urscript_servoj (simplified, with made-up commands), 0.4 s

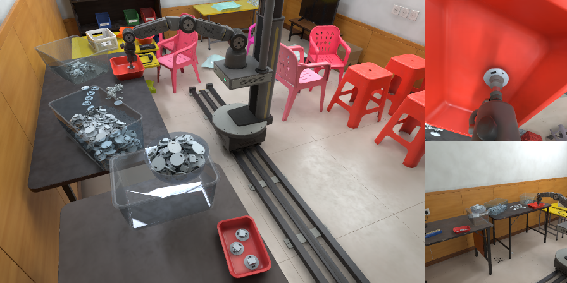R joints 12 64 12 39 -11 71 -130, 737 -100 11, 12 -2 -99, -81 -58 -9, 40. Torso joints 290. Base. Camera 843 1597 769, -27 -71 -65, -93 36 -1
servoj([0.2153, 1.1098, 0.2031, 0.6776, -0.1943, 1.2456, -2.2733])
rq_move(0)
set_torso([0.290])
set_base([0.000, 0.000, 0.0000])

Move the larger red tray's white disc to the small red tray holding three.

servoj([0.2168, 1.1095, 0.2032, 0.6811, -0.1942, 1.2421, -2.2739])
rq_move(255)
